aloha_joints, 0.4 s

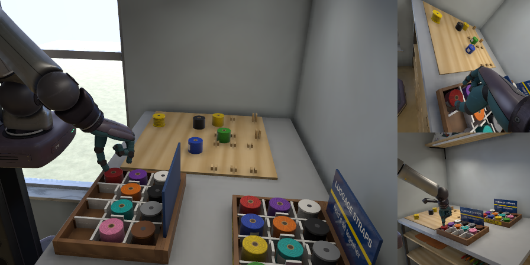R joints 94 27 55 114 20 47 -97, 380 -193 70, 0 0 -100, 76 65 0, 30, tips 15 16 124, 15 78 126, 7 44 73, -10 41 62, -22 40 57. Torso joints 598. Base. Camera 576 -857 455, 1 91 -41, 100 0 2
[1.647, 0.470, 0.964, 1.984, 0.357, 0.826, -1.694, 0.31, 0.015, 0.016, 0.124, 0.015, 0.078, 0.126, 0.007, 0.044, 0.073, -0.010, 0.041, 0.062, -0.022, 0.040, 0.057, 0.598, 0.000, 0.000, 0.000]

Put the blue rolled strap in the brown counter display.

[1.350, 0.452, 0.961, 1.940, 0.357, 0.702, -1.439, 0.31, 0.015, 0.016, 0.124, 0.015, 0.078, 0.126, 0.007, 0.044, 0.073, -0.010, 0.041, 0.065, -0.022, 0.039, 0.058, 0.598, 0.000, 0.000, 0.000]
